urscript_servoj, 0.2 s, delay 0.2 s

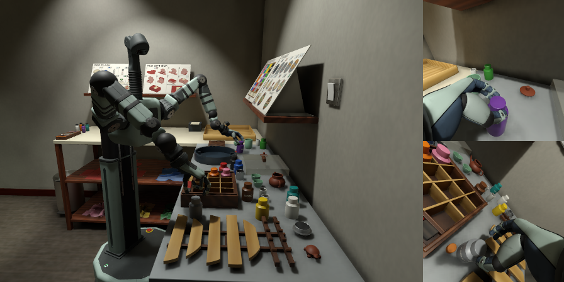R joints 137 34 6 95 1 -13 -51, 575 -303 898, 0 0 -100, 92 40 0, 48, tips 13 9 104, 20 69 106, 5 69 105, -8 34 55. L joints 150 44 -33 121 -11 43 28, 459 500 878, 69 -17 -71, -27 -96 -3, 26, tips 13 -20 104, 20 -58 105, 6 -59 105, -8 -36 47. Torso joints 668. Base. Camera 968 -995 1282, -42 87 -25, 90 44 1
servoj([2.3913, 0.5989, 0.1121, 1.6539, 0.0240, -0.2255, -0.8896]) # right
rq_move(104) # right
set_thumb([0.013, 0.009, 0.104]) # right
set_index([0.020, 0.069, 0.106]) # right
set_middle([0.005, 0.069, 0.105]) # right
set_ring([-0.008, 0.034, 0.055]) # right
servoj([2.6266, 0.7610, -0.5789, 2.1088, -0.1961, 0.7504, 0.4860]) # left
rq_move(172) # left
set_thumb([0.013, -0.020, 0.104]) # left
set_index([0.020, -0.058, 0.105]) # left
set_middle([0.006, -0.059, 0.105]) # left
set_ring([-0.008, -0.036, 0.047]) # left
set_torso([0.668])
set_base([0.000, 0.000, 0.0000])

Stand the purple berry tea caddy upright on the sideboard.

servoj([2.3904, 0.5988, 0.1122, 1.6531, 0.0238, -0.2255, -0.8896]) # right
rq_move(102) # right
set_thumb([0.013, 0.008, 0.104]) # right
servoj([2.6132, 0.8984, -0.6332, 2.1185, -0.4792, 0.8827, 0.3584]) # left
rq_move(218) # left
set_thumb([0.014, -0.034, 0.100]) # left
set_index([0.019, -0.052, 0.103]) # left
set_middle([0.005, -0.053, 0.103]) # left
set_ring([-0.008, -0.035, 0.047]) # left
set_base([0.000, 0.000, -0.0002])
